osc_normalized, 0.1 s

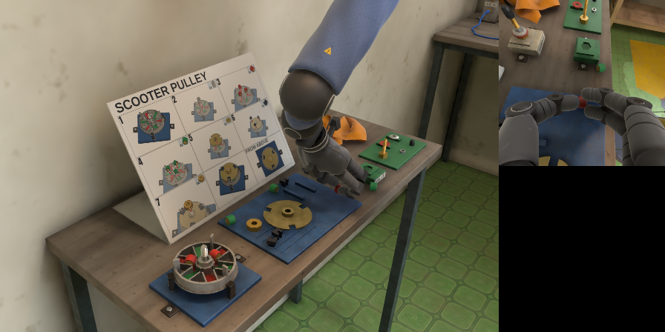R 594 -213 37, -9 -57 -82, -100 3 9, 4, tips 0 -15 158, 15 8 159, -15 15 160. Base. Camera 194 655 642, 52 -68 -51, -79 -61 1

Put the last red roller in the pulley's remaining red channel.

[0.000, -0.003, 0.010, 0.000, 0.000, 0.000, 0.99, 0.000, 0.000, 0.000, 0.000, 0.000, 0.000, 0.000, 0.000, 0.000, 0.000, 0.000, 0.000]
